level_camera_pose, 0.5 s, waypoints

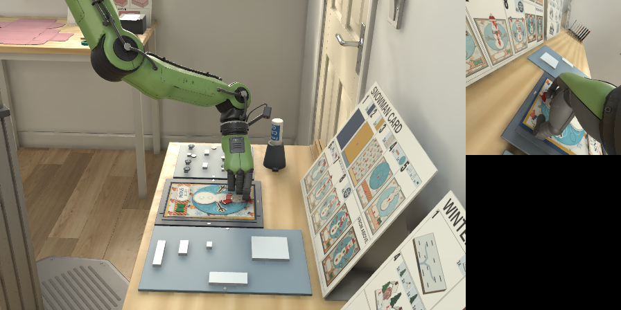R 40 638 1073, 5 100 1, 6 1 -100, 25, tips 16 19 107, 17 74 106, 6 44 74, -10 40 66. Base. Camera 645, 1 45 89, 100 -2 0
R510660518505600501506501400025t500500500i500500500m500500500r500500500 B500500500

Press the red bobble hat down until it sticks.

R509655524504600501507501400031t500497500i499506504m500500499 B500500501
